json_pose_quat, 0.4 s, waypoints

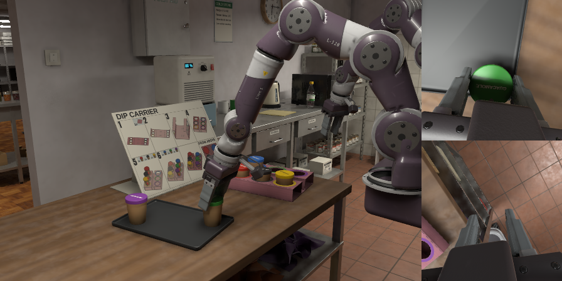R 478 -324 155, 29 -9 -95, -31 -95 0, 40. L 470 321 70, 34 7 -94, 20 -98 0, 59. Base. Camera -185 973 447, 69 -69 -23, -71 -71 -1
{"right": {"position": [0.478, -0.324, 0.155], "rotation": [0.023, 0.976, -0.154, 0.151], "gripper": 0.040}, "left": {"position": [0.470, 0.321, 0.070], "rotation": [0.020, -0.979, -0.099, -0.177], "gripper": 0.059}, "base": [0.000, 0.000, 0.000]}

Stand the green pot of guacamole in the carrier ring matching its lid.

{"right": {"position": [0.478, -0.324, 0.156], "rotation": [0.022, 0.976, -0.155, 0.149]}, "left": {"position": [0.471, 0.316, 0.095], "rotation": [0.019, -0.979, -0.095, -0.177], "gripper": 0.053}, "base": [0.000, 0.000, -0.001]}
